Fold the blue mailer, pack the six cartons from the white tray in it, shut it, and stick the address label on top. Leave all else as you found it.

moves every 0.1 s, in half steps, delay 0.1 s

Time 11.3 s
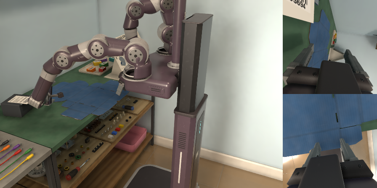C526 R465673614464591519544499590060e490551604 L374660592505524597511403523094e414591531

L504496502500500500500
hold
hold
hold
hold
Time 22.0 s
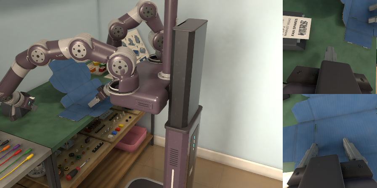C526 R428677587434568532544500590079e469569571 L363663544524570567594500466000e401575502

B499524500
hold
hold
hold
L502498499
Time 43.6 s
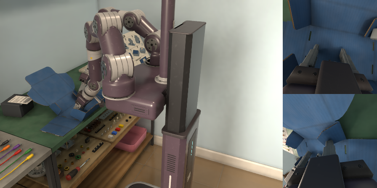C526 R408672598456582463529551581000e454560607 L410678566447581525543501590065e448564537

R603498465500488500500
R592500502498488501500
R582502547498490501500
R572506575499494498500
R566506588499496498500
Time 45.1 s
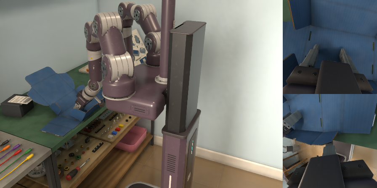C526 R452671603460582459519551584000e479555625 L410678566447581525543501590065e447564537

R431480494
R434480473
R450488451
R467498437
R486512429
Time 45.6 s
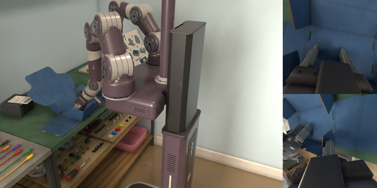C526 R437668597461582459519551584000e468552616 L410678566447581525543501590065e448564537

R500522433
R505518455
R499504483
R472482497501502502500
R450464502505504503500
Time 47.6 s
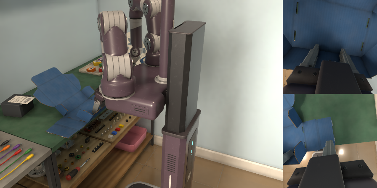C526 R463661626450586513542511590000e493542612 L440677564466592517544500590062e461555541

R522518508 L467450501500502500471
R503514500 L439432498501500502500
R499512498 L431426482501500504488
R500510497 L431426466504500507500
R502510496 L434432453504500507495
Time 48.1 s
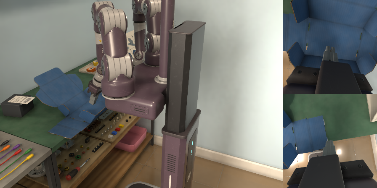C526 R468666628452586517544508589000e498547615 L430662561465592518545500589002e457544535

R503510497 L438456434501498507500
R502510499 L443478417499498506500
R500510497 L447494404499500506500
R500510497 L451500398501500504500
R500510497 L456508399501498504500e469506443
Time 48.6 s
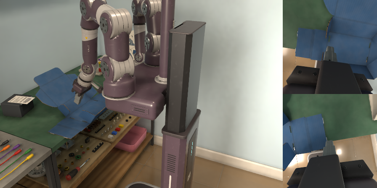C526 R468669628452586517544508589000e497550617 L415655543461590521546499589000e450536517

R502510499 L461516398501498504500e451508460
R500510500 L470532403501498504500e443524462
R500512497 L478548407504498505500
R500510497 L487558408505498503500
R502508499 L491558410505498503500
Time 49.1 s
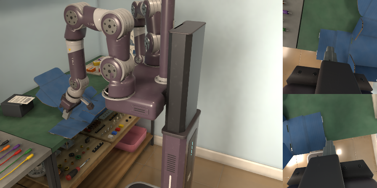C526 R468672628452586517545508589000e497553618 L407662519459588524545497589000e439541503

R502510499 L492560411505498503500
R502510499 L494556417505498503500
L497536446504500502500
L499514477
R501500502
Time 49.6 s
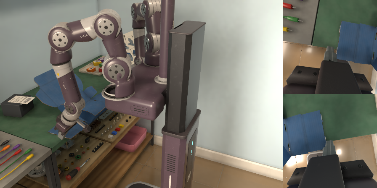C526 R468675627452586517545507589000e496556619 L406675502458586529545492589000e427556484

hold
R501502502 L502502499
R504514502 L506516501498496501500
R505528503500498500500 L511530507498494501500
R502528496500496500500 L513528515499496498500e483530527
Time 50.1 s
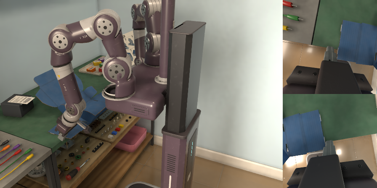C526 R469677628452586517544507589000e496557619 L406677502457586527544493590000e427557485

R497518490 L514518520e480522529
R493510482 L512510521500498500500e488514530
R492504478 L511506520e500510528
R496500483 L509502514e505504519
R499496483496498501500 L508498509503502497500
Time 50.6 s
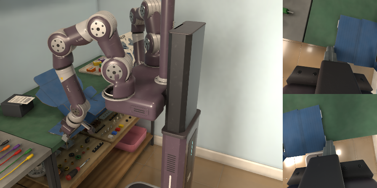C526 R467681626452586518544506590000e494562619 L408681506456586525541494591000e424563492

R493476482484498505500 L506476513515502493500
R488454482472496513500 L501454517527504488500
R481446477466496515500 L499444524533504486500
R474450477466498515500 L493448529534504485500
R465452479467500517500 L486450537533504483500
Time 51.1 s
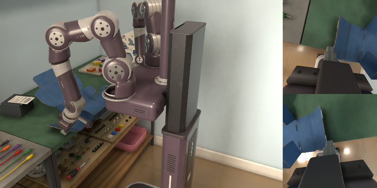C526 R465673625446584505543522588000e497555622 L408673509462585537541479589000e424556487

R459452482467500517500 L483452540533504483500
R457452479466500518500 L484454544534502485500
R456454474467500517500 L485456548533502486500
R453456468470500514500 L487458557530502489500
R450458464478502511500 L491458562524502491500
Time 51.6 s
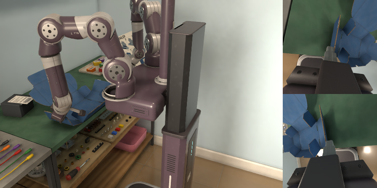C526 R454659619435573481538553576000e495549626 L403660521475574562537448577000e419548484

R452462451486502509500 L503462564516502495500
R461466446494500505500 L517466561
R481476461 L514478540504502499500
R498492488 L506492511500502500500
R516514529509500495500 L488514469491500505500
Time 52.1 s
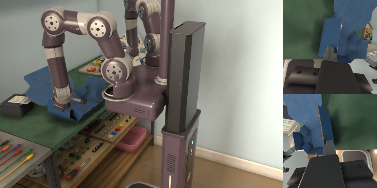C526 R445652609431569476536561571000e487543620 L405653534479569569535439572000e421544493

R528530557522500489500 L472530440479500512500
R531534560530500486500 L471534436470500514500
R529532551533500483500 L476532445466500515500
R525530547534500482500 L479530452464498516500
R524530542534500482500 L480528454464498516500
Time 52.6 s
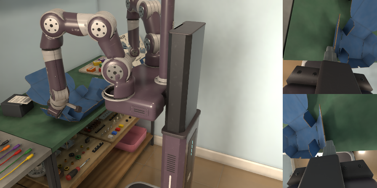C526 R450658621438578489540544580000e490545621 L399659523472578556540457581000e421545489

R523528541534500482500 L482526456464500516500
R522524536533500483500 L484524459467500517500
R513514523521502488500 L491514474478500511500
R506504508
R504498502503500497500
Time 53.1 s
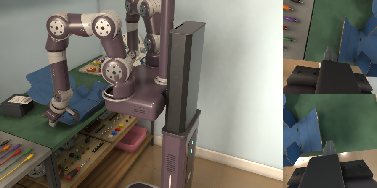C526 R455665630449585510544516588000e489547617 L394666513461586534544486589000e425547492

R503498500
hold
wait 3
R503498500 L503498497
hold
hold
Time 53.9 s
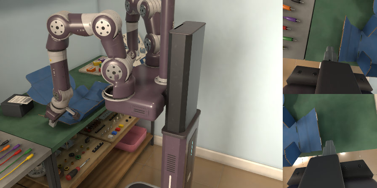C526 R455665631450586511544514589000e489547616 L394666513460586532544487589000e426547492

hold
R494502502503500500500 L466478509496512514500
R485504507505500503500 L435458522490528526500
R482506510507502502500 L444450533491544523500
R482508510507500502500 L476456540490552513514
R482508507507500502500 L505464545490556503506
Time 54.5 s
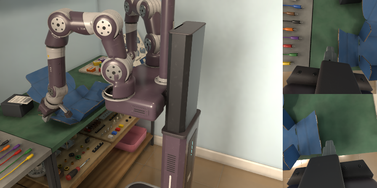C526 R453666632449585514545512589000e488549616 L385659517456582536560497580000e427544493

R481506508508500504500 L522472546489558496509
R482504510507500505500 L526482548488558492500
R482506510507500505500 L524492548485558491531
R482506510507502502500 L519500549481558492500
R482508507507500502500 L516504549479556494519
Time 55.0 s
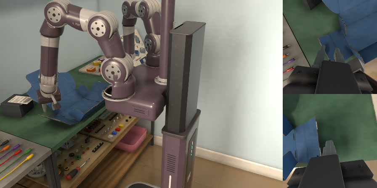C526 R447669635446582519544508589000e485553615 L389653530479587544592502539035e423537498

R482506507507500502500 L515504550479556494500
R482506510508500504500 L515504550479556494520
R482506510508500504500 L513504551481556495500
R484506508507500502500 L513504551481554495520
R482506507505500503500 L515504550479556496500
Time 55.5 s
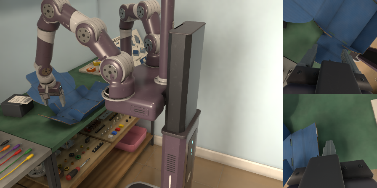C526 R442671638445580525544503590000e481557614 L393655543504595530599499489074e417537511

R482506507505502503500 L514506545479552496500
R491504505504502502500 L509504526486532499500
L504500507494512499500
R500496497
hold
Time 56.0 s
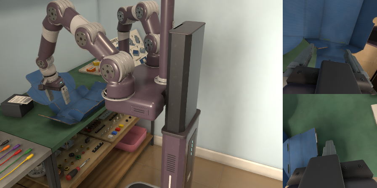C526 R439673639444578528545501589000e479559614 L395656551514598513590493457094e418541522

hold
L503506497
L505512496
L506516492
L506516492
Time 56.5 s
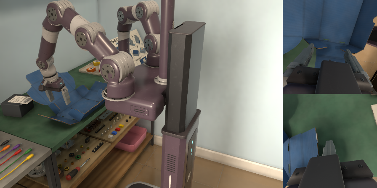C526 R439672639444578528545500589000e479559614 L396657551515598513590492456094e418542522

L515512490
L522506489500500497500
L530506489498500494500
L528508490
L519512495504500505500
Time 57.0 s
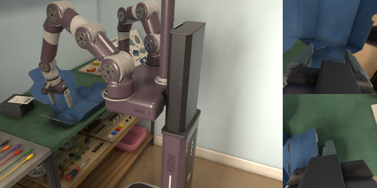C526 R439672639444578528545500589000e479559614 L399660549515598513590492456094e418542522

L510514497507500515491
L504516499504500512500
L507520499501500504478
L508520501
L505516503500500500484
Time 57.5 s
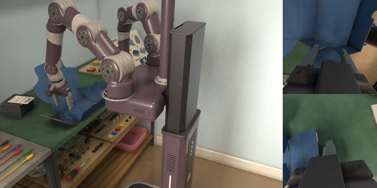C526 R439672639444578528545500589000e479560614 L402662549508598516590499456064e419541523

L505522503
L504518505502500499486
L504524505
L504520505500500500493
L503520503
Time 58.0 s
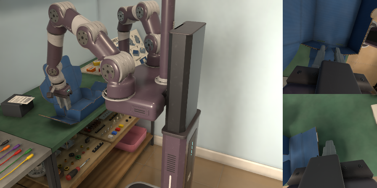C526 R439672639444578528545500589000e479560614 L402664549508598516590500456030e418543524

L503514500500500500493
L503516500
hold
hold
R492476481
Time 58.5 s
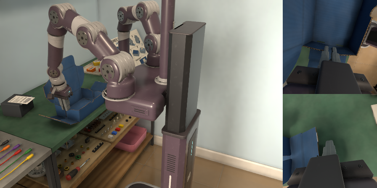C526 R439672639444578528545500589000e479560614 L402666550508598516590500456011e418545525

R482454463500498500500
R479438455
R480436457
R478440454
R474446449
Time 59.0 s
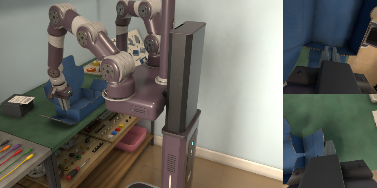C526 R435661632444578528544500590000e479549605 L403666550508598516590500456012e418545525

R470454442
R467464434500500500514
R464476431
R466486430500498500535
R467500434
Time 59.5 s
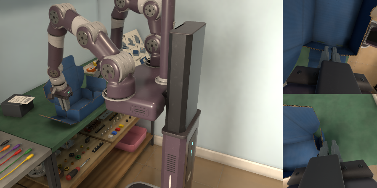C526 R428650616444578528545500589014e477539590 L402666550508598516590500456012e418545525

R468518438498500501527
R475536451
R482550463500498500503
R490554475
R496554485500498500492
